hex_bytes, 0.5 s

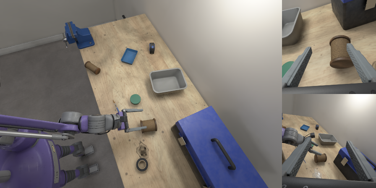R -69 400 -114, 31 15 94, 93 -28 -26, 80. L 30 687 179, 83 51 22, 20 10 -97, 80. Camera 797, 3 90 43, 100 -3 0

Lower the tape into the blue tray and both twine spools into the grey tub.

8008008008008008000007D695486E7A56F483E000
